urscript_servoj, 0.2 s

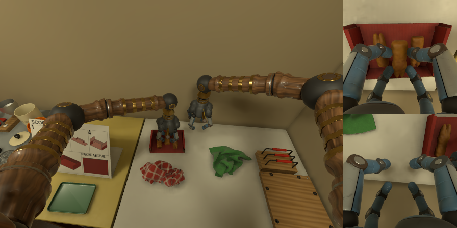R joints 26 90 -113 83 93 -67 7, 752 -106 137, 0 0 -100, 65 76 0, 63, tips 0 -41 179, 41 0 179, 0 42 179, -40 0 178. L joints 28 71 -101 89 70 -82 23, 690 74 71, 0 5 -100, -76 65 4, 45, tips 0 32 179, 33 -1 178, 1 -32 178, -31 0 178. Torso joints 478. Base. Camera 120 6 863, 69 5 -72, 8 -100 0
servoj([0.4483, 1.5769, -1.9751, 1.4443, 1.6299, -1.1680, 0.1216]) # right
rq_move(173) # right
set_thumb([0.000, -0.041, 0.179]) # right
set_index([0.041, 0.000, 0.179]) # right
set_middle([0.000, 0.042, 0.179]) # right
set_ring([-0.040, 0.000, 0.178]) # right
servoj([0.4913, 1.2450, -1.7551, 1.5447, 1.2182, -1.4349, 0.4041]) # left
rq_move(196) # left
set_thumb([0.000, 0.032, 0.179]) # left
set_index([0.033, -0.001, 0.178]) # left
set_middle([0.001, -0.032, 0.178]) # left
set_ring([-0.031, 0.000, 0.178]) # left
set_torso([0.478])
set_base([0.000, 0.000, 0.0000])

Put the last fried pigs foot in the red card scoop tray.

set_thumb([0.000, -0.040, 0.179]) # right
set_middle([0.000, 0.041, 0.179]) # right
set_ring([-0.041, 0.000, 0.178]) # right
servoj([0.4831, 1.2151, -1.7679, 1.5100, 1.1938, -1.4126, 0.3897]) # left
rq_move(216) # left
set_thumb([0.001, 0.023, 0.175]) # left
set_index([0.022, 0.006, 0.173]) # left
set_middle([-0.003, -0.021, 0.173]) # left
set_ring([-0.020, -0.005, 0.174]) # left
